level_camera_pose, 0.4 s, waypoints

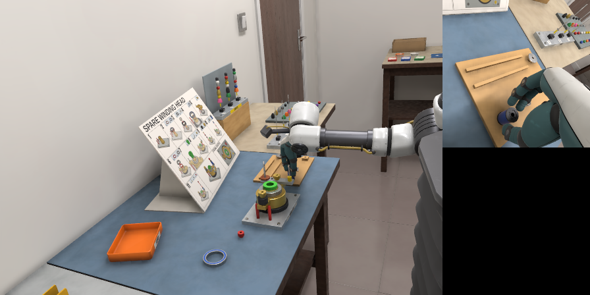R 148 525 1071, 0 100 1, -14 -1 99, 26, tips 15 26 124, 24 66 125, 6 67 125, -10 42 57, -22 41 51. Base. Camera 567, -5 37 93, 99 13 0
R537631518500600501486499599026t500500500i500500500m500500500r500500500l500500500 B500500500

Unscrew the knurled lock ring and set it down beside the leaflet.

R538617511500600501486499599060t500482500i500519500m500519500r500499507l501499507
